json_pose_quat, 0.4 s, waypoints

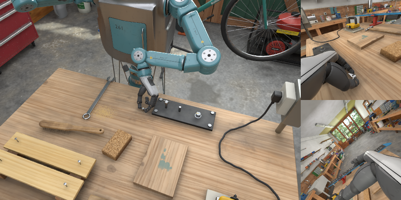R 449 -11 1339, 33 93 -14, 93 -35 -10, 96, tips 15 -12 123, 21 106 124, 4 106 125. L 477 208 875, 49 -18 -85, -27 -96 5, 8, tips 16 -30 124, 16 -64 126, 6 -43 74. Camera 1059 448 1609, -64 -23 -74, -34 94 0
{"right": {"position": [0.449, -0.011, 1.339], "rotation": [0.407, -0.638, -0.401, -0.517], "gripper": 0.096, "thumb": [0.015, -0.012, 0.123], "index": [0.021, 0.106, 0.124], "middle": [0.004, 0.106, 0.125]}, "left": {"position": [0.477, 0.208, 0.875], "rotation": [0.060, 0.954, -0.126, 0.265], "gripper": 0.008, "thumb": [0.016, -0.030, 0.124], "index": [0.016, -0.064, 0.126], "middle": [0.006, -0.043, 0.074]}}

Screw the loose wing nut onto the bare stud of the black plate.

{"left": {"position": [0.476, 0.208, 0.874], "rotation": [0.062, 0.954, -0.127, 0.264], "gripper": 0.000, "thumb": [0.016, -0.036, 0.123], "index": [0.016, -0.056, 0.124], "middle": [0.006, -0.043, 0.072]}}
